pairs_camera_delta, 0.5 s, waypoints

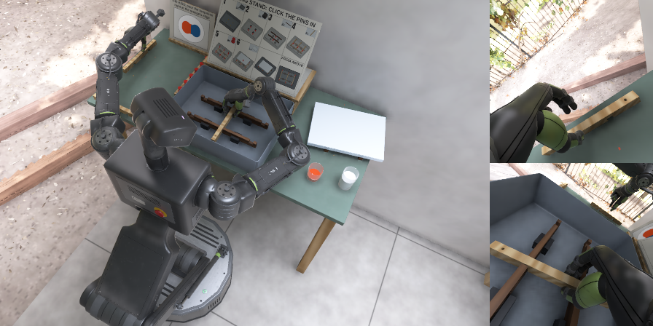R -57 -207 1518, -16 61 78, -87 -46 17, 12, tips 16 33 124, 24 60 125, 6 60 125, -10 43 56, -22 42 51. L -493 -536 1683, -10 52 84, 88 45 -17, 38, tips 15 -20 124, 24 -73 126, 6 -74 125, -10 -40 66, -21 -39 60. Base. Camera 2002, 6 -55 -84

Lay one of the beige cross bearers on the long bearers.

R: position x=+0 y=+2 z=+4 rotation rx=-5.6 ry=-2.3 rz=+1.1 grip=-12 thumb thumb_x=+0 thumb_y=+11 thumb_z=-3 index index_x=-1 index_y=-6 index_z=-2 middle middle_x=+0 middle_y=-4 middle_z=-1 ring ring_x=+0 ring_y=+0 ring_z=+0 little little_x=+1 little_y=-1 little_z=+1 | L: position x=+0 y=+0 z=+0 rotation rx=+0.1 ry=+0.0 rz=+0.0 thumb thumb_x=+0 thumb_y=+0 thumb_z=+0 ring ring_x=+0 ring_y=+0 ring_z=+0 little little_x=+1 little_y=+0 little_z=-1 | base forward=+0 left=+0 turn_left=+0.0
